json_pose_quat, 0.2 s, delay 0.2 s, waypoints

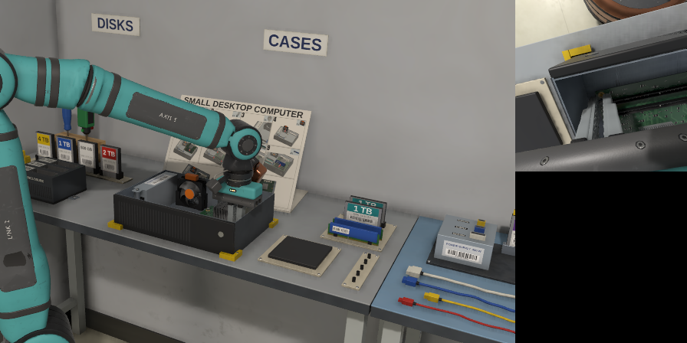R 291 -403 846, 0 0 -100, 37 93 0, 8. Base. Camera -974 -510 1430, 94 5 -32, 6 -100 5
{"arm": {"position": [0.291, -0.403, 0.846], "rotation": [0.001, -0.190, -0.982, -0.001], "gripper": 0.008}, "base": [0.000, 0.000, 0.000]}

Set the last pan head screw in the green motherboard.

{"arm": {"position": [0.291, -0.403, 0.827], "rotation": [-0.001, -0.191, -0.982, 0.001], "gripper": 0.000}, "base": [0.000, 0.001, 0.000]}
